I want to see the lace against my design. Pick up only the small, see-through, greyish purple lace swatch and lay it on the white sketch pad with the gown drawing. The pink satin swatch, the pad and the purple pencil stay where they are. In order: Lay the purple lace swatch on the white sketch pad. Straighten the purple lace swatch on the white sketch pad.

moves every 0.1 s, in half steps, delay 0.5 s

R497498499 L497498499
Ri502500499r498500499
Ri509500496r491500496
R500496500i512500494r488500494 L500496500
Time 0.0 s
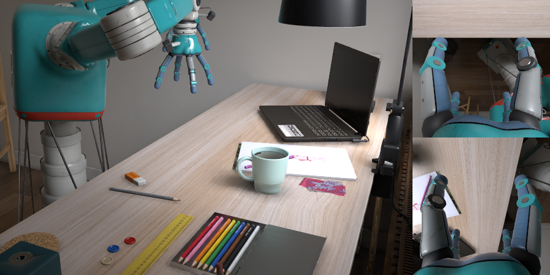C519 R488562538500600501465499594126t500427623i572500623m500572623r428500623e465522470 L486552622500600500536500407126t500573623i573500623m500427623r427500623e449516681

Ri520500487r480500487
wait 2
Ri506500496r494500496
hold
Rt500501500m500499500
R505498487500500496500t500509500m500491500
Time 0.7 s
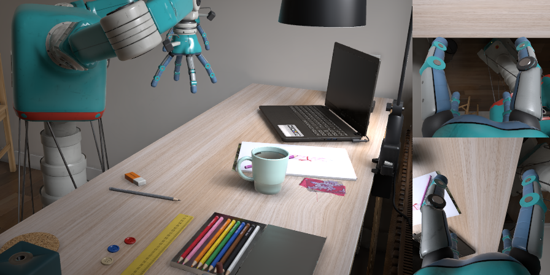C519 R488562538500600501465499594126t500427623i588500615m500572623r412500615e465522470 L486552622500600500536500407126t500573623i573500623m500427623r427500623e449516681

R515500463502502490500t500512500m500488500
R525500443505506487500t500511500m500489500
R535500431505506484500t500508499m500490499e385392497
R544502422506506479500t500506500m500489500e393406510
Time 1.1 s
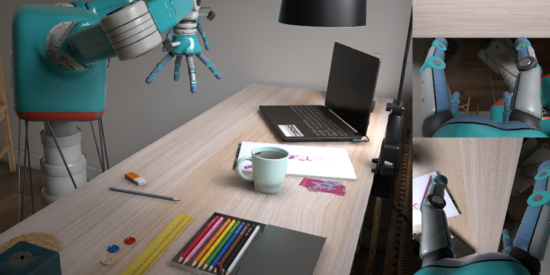C519 R488562538500600501465499594126t500427623i596500609m500572623r404500609e466522470 L486552622500600500536500407126t500573623i573500623m500427623r427500623e449516681

R552504414506508477500t500505500m500489500e412436512
R554504411506508477500t500506500m500488500
R557506412506508475500t500507500m500489500
R561510412506508475500t500508500m500488500
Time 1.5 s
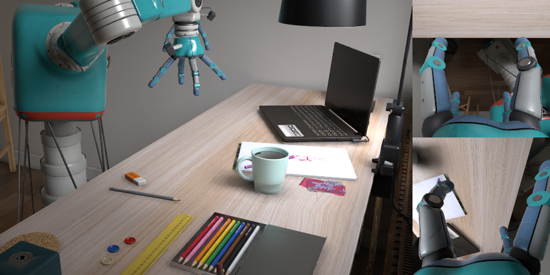C519 R493562529507600503467500594106t500440623i596500608m500560624r404500608e447505467 L486552622500600500536500407126t500573623i573500623m500427623r427500623e449516681

R563514415506508477500t500508500m500488500
R565516419506508477500t500508500m500488500
R567518423506508475500t500507500m500488500
R570518425506508475500t500512500m500494500
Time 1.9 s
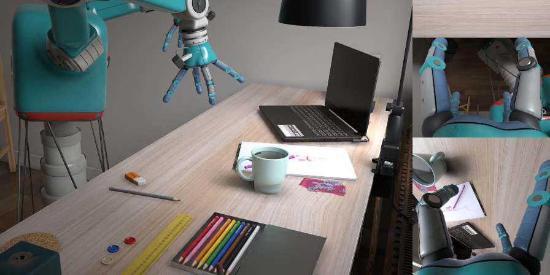C519 R506564511524597507472500596085t500448623i596500608m500546623r404500608e432495469 L486552622500600500536500407126t500573623i573500623m500427623r427500623e449516681

R574522428504508476500t500512500m500495500
R575524430504508476500t500512500
R576526433506508477500t500504498i499500501m500491497r501500501
R576526441506508477500t500500499i501500500m500499500r499500500
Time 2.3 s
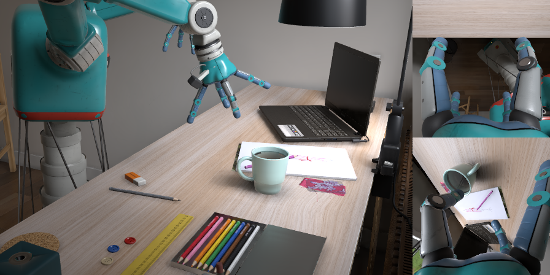C519 R521567493541591510478499598062t500457623i596500608m500533624r404500608e432497468 L486552622500600500536500407126t500573623i573500623m500427623r427500623e449516681

R566524452504506480500t500505499i499500500m500494498r501500500
R553520463503506483500t500513497i497500502m500485494r503500502
R539514474503504487500t500520492i495500504m500475486r505500504
R525508483501502493500t500498501i503500497m500507502r497500497
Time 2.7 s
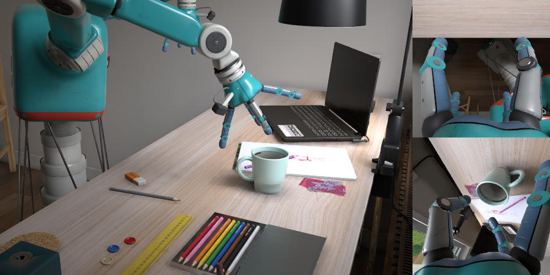C519 R538573477557581511484499599042t500471623i596500608m500527623r404500608e441505465 L486552622500600500536499407126t500573623i573500623m500427623r427500623e449516681

R510502493500502496500t500491504i507500494r493500494
hold
R497496499i505500495r495500495
Ri501500499r499500499
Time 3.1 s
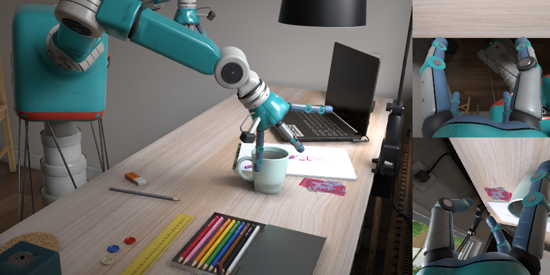C519 R551577468567573511488497599029t500477622i594500611m500519621r406500611e447511464 L486552622500600500536500407126t500573623i573500623m500427623r427500623e449516681

R504498498503502501500
R517502498508508503500
R533506499513514503500
R548510499517518503500
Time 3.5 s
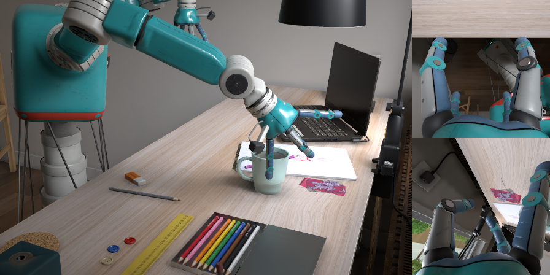C519 R555579466570570510489497599035t500475623i596500609m500524622r404500609e450513464 L486552622500600500536500407126t500573623i573500623m500427623r427500623e449516681

R555512499521522503500
R555518499522526505500
R554520500522526505500
R550522502521524503500
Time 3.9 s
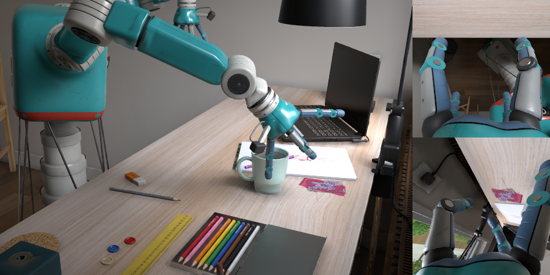C519 R557580466570571510493493599037t500474623i596500609m500526623r404500608e453516465 L486552622500600500536500407126t500573623i573500623m500427623r427500623e449516681

R546528504520524504500
R539534507521524506500
R530536512520524504500e541528529 Le500500500
R521534516517518503500
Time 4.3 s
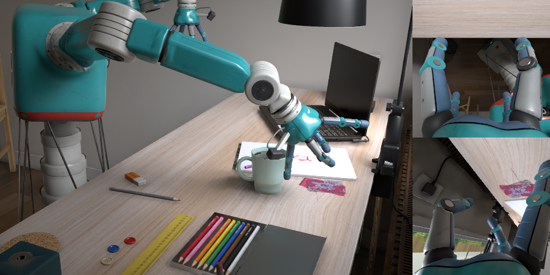C519 R569584466569572510511477597037t500474623i596500609m500526623r404500609e464526468 L486552622500600500536500407126t500573623i573500623m500427623r427500623e449516681

R512528516510512502500
R503522514504506500500
R499512512
hold
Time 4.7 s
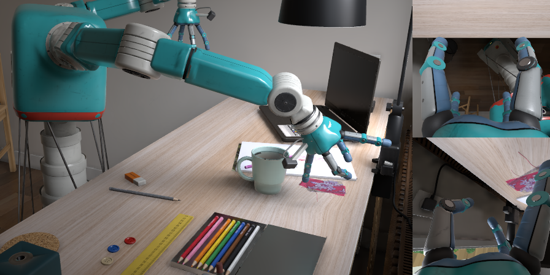C519 R579591467567573509529462588037t500474623i596500609m500526623r404500609e474534474 L486552622500600500536500407126t500573623i573500623m500427623r427500623e449516681

hold
R498498501
hold
hold
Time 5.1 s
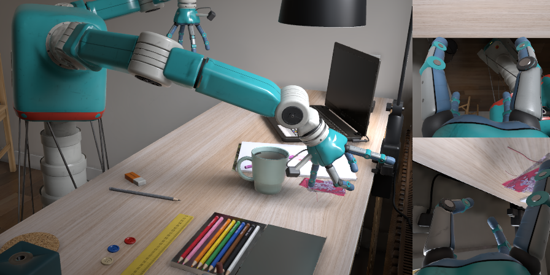C519 R581597471567573509536457583037t500474623i596500609m500526623r404500609e476537476 L486552622500600500536500407126t500573623i573500623m500427623r427500623e449515681

R499496498
hold
R501498502
R504500507
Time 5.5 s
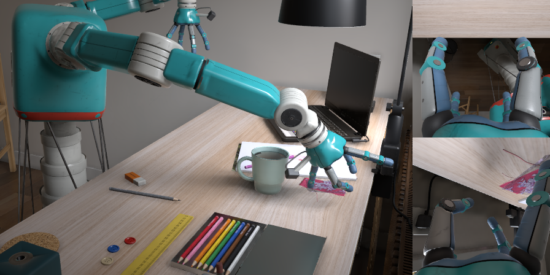C519 R581598472567573509536457583037t500474623i596500609m500526623r404500609e476537476 L486552622500600500536500407126t500573623i573500623m500427623r427500623e449515681

R504500507
R501502502
R497502499
R497504499
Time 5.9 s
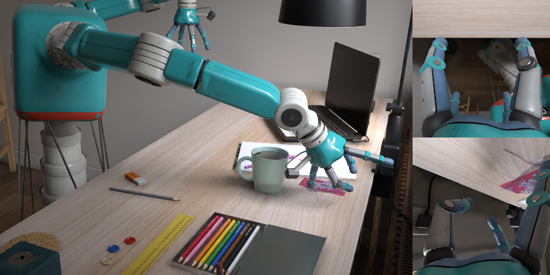C519 R581598471568573509536457583037t500474623i596500609m500526623r404500609e476537476 L486552622500600500536500407126t500573623i573500623m500427623r427500623e449515681

R497504499
R500504500
R500504500
R498504501
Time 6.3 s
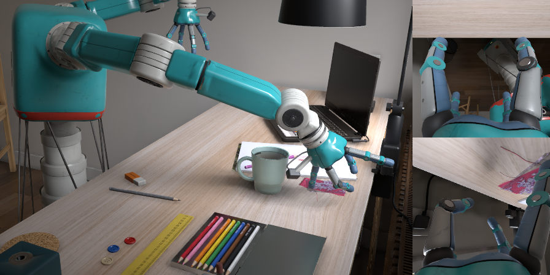C519 R582599472567573509536457583037t500474623i596500609m500526623r404500609e477538477 L486552622500600500536500407126t500573623i573500623m500427623r427500623e449515681

R498504501
R499496498
hold
R500496500
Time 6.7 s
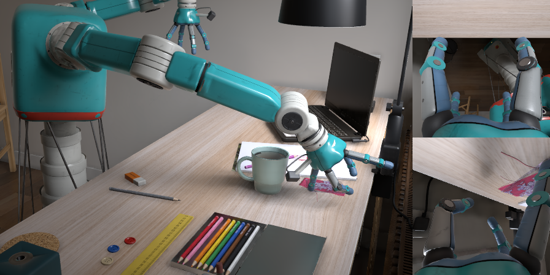C519 R582600472568573509536457583037t500474623i596500609m500526623r404500609e477539477 L486552622500600500536500407126t500573623i573500623m500427623r427500623e449515681

hold
hold
hold
R499498503
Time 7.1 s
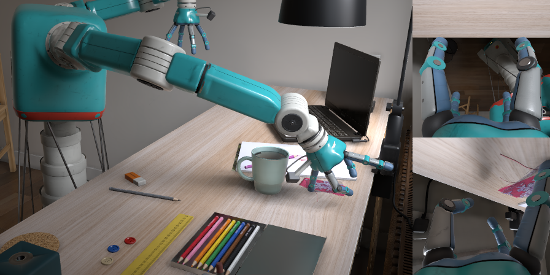C519 R582601472567573509536457583037t500474623i596500609m500526623r404500609e477539477 L486552622500600500536500407126t500573623i573500623m500427623r427500623e449515681

R500500504
R501500506
R500498509
R497498504
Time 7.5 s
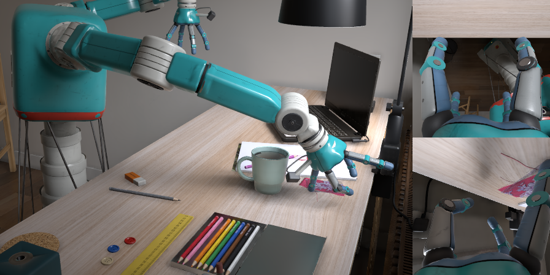C519 R582600472567573509536457583037t500474623i596500609m500526623r404500609e477539477 L486552622500600500536500407126t500573623i573500623m500427623r427500623e449515681

R494498496i501500499
R493498490
R492498484
R494498483
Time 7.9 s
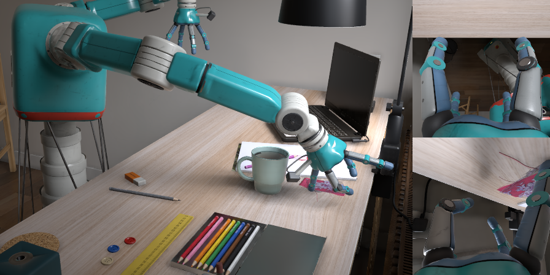C519 R582601474567573509536457583037t500474623i596500609m500526623r404500609e478538477 L486552622500600500536500407126t500573623i573500623m500427623r427500623e449515681

R496498487
Ri499500501
hold
R499498498
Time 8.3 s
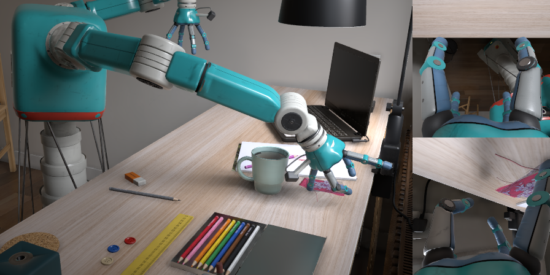C519 R581601473567573509536457583038t500474623i597500608m500526623r404500609e477538476 L486552622500600500536500407126t500573623i573500623m500427623r427500623e449515681

hold
hold
R496500493496498500500
R493502486494498501500i498500501
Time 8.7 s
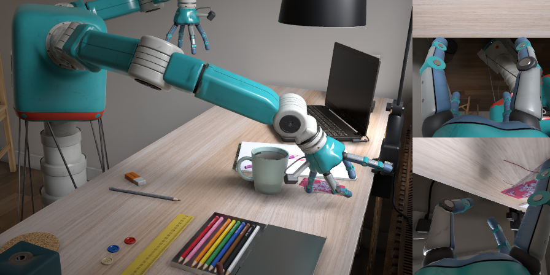C519 R581601471567573509536457583038t500474623i597500608m500526623r404500609e476539476 L486552622500600500536500407126t500573623i573500623m500427623r427500623e449515681

R488502475492496502500
R485500465490494503500
R478500455488494504500i500500501
R473500449488496504500i501500500
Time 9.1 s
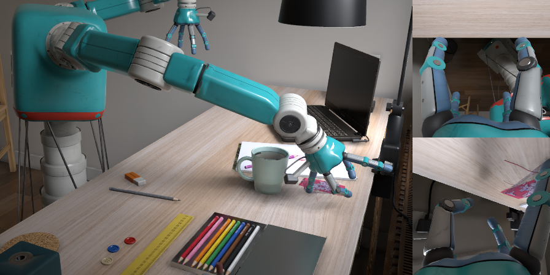C519 R581601470567573509536457583038t500474623i597500608m500526623r404500609e476539476 L486552622500600500536500407126t500573623i573500623m500427623r427500623e449515681

R467500447488496504500
R463500451488494504500i498500502
R460500455489494505500i497500503
R456502459489496505500
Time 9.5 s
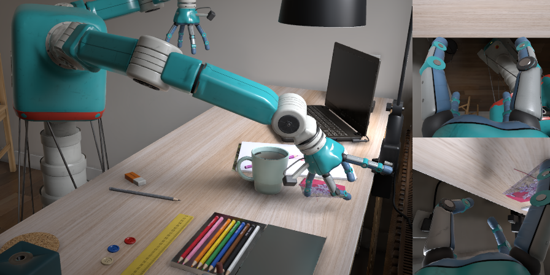C519 R578601465565575507534462586038t500474623i596500608m500526623r404500609e475538475 L486552622500600500536500407126t500573623i573500623m500427623r427500623e449515681

R451502464489496505500
R446502467489496505500i498500501
R442502468492502502500i499500500
R437502471494510501500
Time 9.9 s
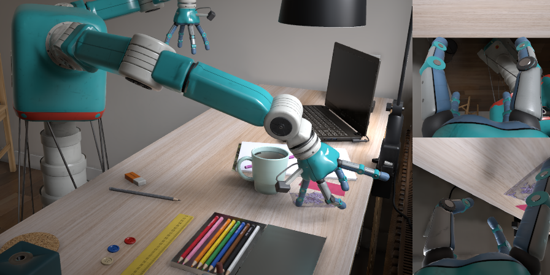C519 R571600454562578504533470590038t500474623i597500608m500526623r404500609e471536471 L486552622500600500536500407126t500573623i573500623m500427623r427500623e449515681

R437502475496512502500i502500498
R447502484498510501500
R462502490498506501500
R473502495498504501500i502500499
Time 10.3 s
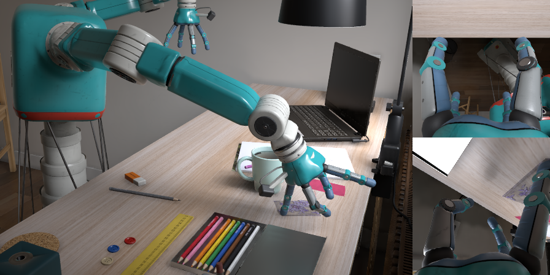C519 R561601446559581499532477592038t500474623i594500611m500526623r404500609e463530467 L486552622500600500536500407126t500573623i573500623m500427623r427500623e449515681

R486502498i502500499
hold
hold
hold
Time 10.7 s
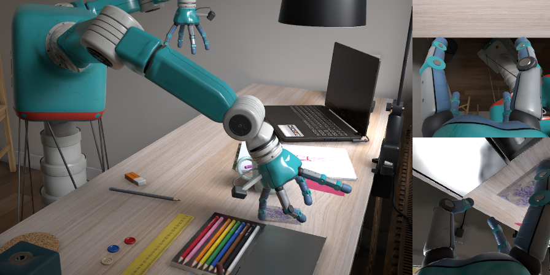C519 R549601441557582493540480589038t500474623i594500610m500526623r404500609e456523464 L486552622500600500536500407126t500573623i573500623m500427623r427500623e449515681

R494494505498496505500i501500499
R488488512498490514500
R484486521498486523500
R477490529498484528500
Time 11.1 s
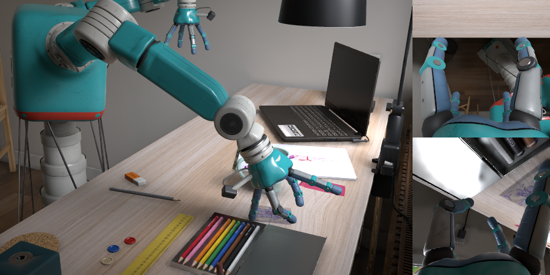C519 R546601441556582492541480589038t500474623i596500609m500526623r404500609e455522464 L486552622500600500536500407126t500573623i573500623m500427623r427500623e449515681

R474498533499482530500
R474504533500482531500
R476508532500482531500
R476510532499482530500i499500500
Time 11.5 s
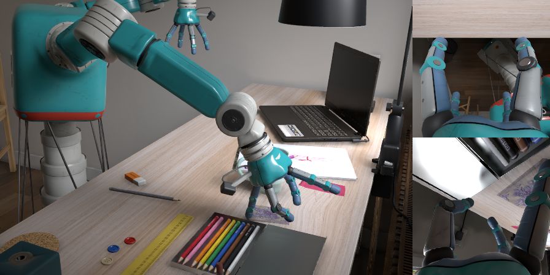C519 R544600443550586494538484591038t500474623i596500608m500526623r404500609e455521464 L486552622500600500536500407126t500573623i573500623m500427623r427500623e449515681

R476514532499482530500
R478516528499484530500
R484518521500486527500i501500500
R489516514499488521500i499500501
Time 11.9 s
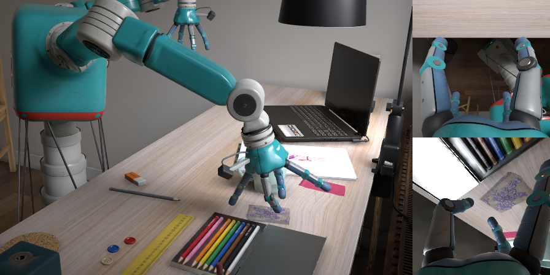C519 R538600450529596498528493596038t500474623i597500608m500526623r404500609e457522465 L486552622500600500536500407126t500573623i573500623m500427623r427500623e449515681

R495508507499494512500i500500501
hold
hold
hold
